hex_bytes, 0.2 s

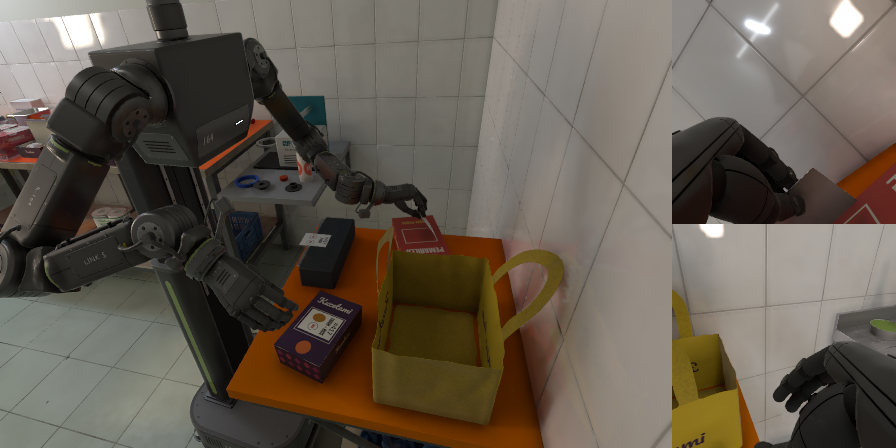R -110 386 403, 57 78 26, 51 -8 -85, 34, tips 13 16 104, 18 62 105, 3 62 105, -11 63 103, -23 65 92. L 185 497 813, 60 80 1, -80 60 5, 0, tips 13 -33 105, 18 -44 105, 3 -43 106, -10 -38 102, -23 -40 92. Base. Camera 622, -4 53 85, 100 8 0

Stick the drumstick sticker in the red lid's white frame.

8008008008008008009458008008008008008008008008008008008008008008007F085E8647D77FA806FFF800800800800800800800800800800800800800800800800800800
